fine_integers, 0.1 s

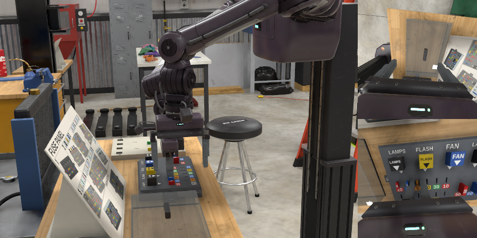R 452 45 30, 0 0 -100, -12 -99 0, 14. L 475 316 163, 0 0 -100, 99 -12 0, 110. Base. Camera 697 1354 565, -20 -94 -26, -98 22 -3
45186,4455,3039,31330,-1829,-69,1414,47539,31557,16315,-23452,-20878,6,11000,0,0,0

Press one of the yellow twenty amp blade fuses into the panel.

45267,4218,4449,31346,-1833,-54,1414,47544,31549,16302,-23448,-20871,-1,11000,5,9,3
